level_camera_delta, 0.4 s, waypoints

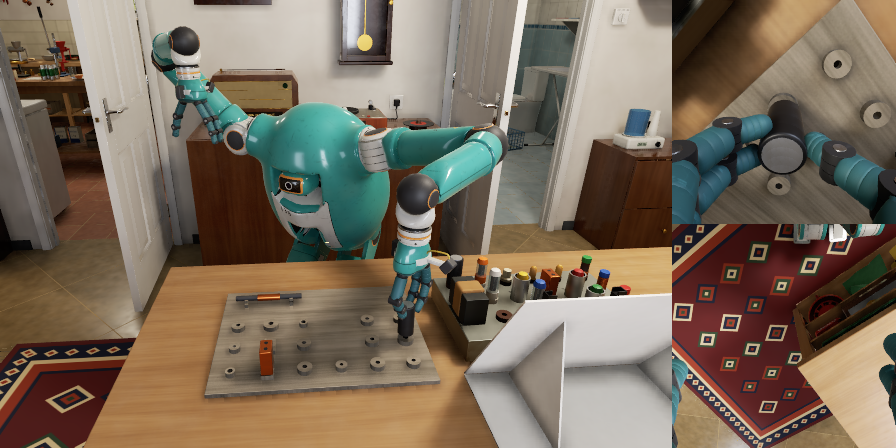R -380 295 1233, 0 100 0, 89 0 -46, 126, tips 0 -75 146, 12 74 147, -12 74 147. L 141 515 743, 0 100 1, -64 1 -77, 22, tips 0 21 145, 12 -16 146, -12 -20 146. Base. Camera 610, 0 41 91, 100 0 0

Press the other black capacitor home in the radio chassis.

R500500500 L514423501500499500484t500476489i500514495m500522491 B500500500
